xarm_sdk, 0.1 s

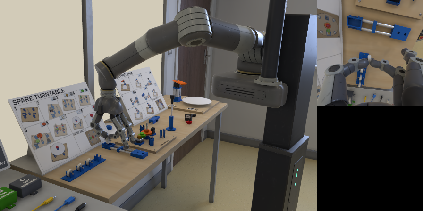R 464 415 892, 0 0 -100, -94 -33 0, 3, tips 0 -16 158, 30 95 176, 0 10 160, -30 95 176. Base. Camera -430 1189 1356, 61 -75 -27, -77 -64 3
arm.set_servo_cartesian([464.3, 415.4, 892.3, -179.8, 0.2, -70.6])
arm.set_gripper_position(14)
arm.move_thumb(0.0, -16.0, 158.1)
arm.move_index(30.3, 94.7, 176.1)
arm.move_middle(0.0, 9.9, 160.0)
arm.move_ring(-30.3, 94.6, 176.0)
base.move(0.0, 0.0, 0.0)

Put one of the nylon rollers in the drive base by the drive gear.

arm.set_servo_cartesian([454.8, 357.5, 899.9, -179.8, 0.1, -64.3])
arm.set_gripper_position(0)
arm.move_thumb(0.0, -11.3, 155.7)
arm.move_index(30.3, 95.6, 176.0)
arm.move_middle(0.0, 3.4, 156.5)
arm.move_ring(-30.3, 94.0, 175.9)
